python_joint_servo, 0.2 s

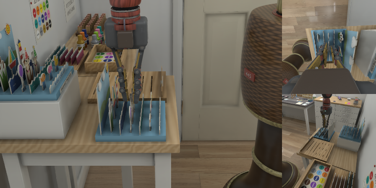R joints -17 31 28 79 0 43 -55, 642 192 896, -1 0 -100, 95 -32 -1, 13. Torso joints 250. Camera 808 943 1261, -22 -87 -43, -96 26 -4
arm.servo_j([-0.301, 0.537, 0.489, 1.372, 0.004, 0.746, -0.952])
arm.gripper.move(0.013)
torso.move(0.250)

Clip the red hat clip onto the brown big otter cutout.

arm.servo_j([-0.301, 0.536, 0.489, 1.373, 0.004, 0.745, -0.952])
arm.gripper.move(0.021)
